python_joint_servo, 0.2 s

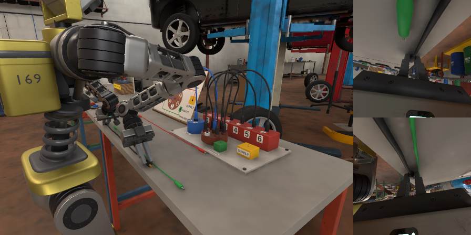R joints 81 -5 -125 107 96 -99 34, 211 -100 18, -10 -70 -71, 99 -15 2, 14. L joints 77 69 -125 126 34 -98 -24, 288 423 16, 11 70 -71, -99 15 0, 14. Torso joints 474. Base. Camera -126 -638 355, 64 72 -28, 75 -67 -1
right.servo_j([1.415, -0.090, -2.177, 1.865, 1.667, -1.719, 0.599])
right.gripper.move(0.014)
left.servo_j([1.352, 1.196, -2.184, 2.196, 0.592, -1.706, -0.423])
left.gripper.move(0.014)
torso.move(0.474)
base.move(0.000, 0.000, 0.000)

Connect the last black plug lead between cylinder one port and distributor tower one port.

right.servo_j([1.471, -0.011, -2.135, 1.965, 1.650, -1.683, 0.628])
right.gripper.move(0.000)
left.servo_j([1.408, 1.234, -2.124, 2.222, 0.670, -1.686, -0.453])
left.gripper.move(0.001)
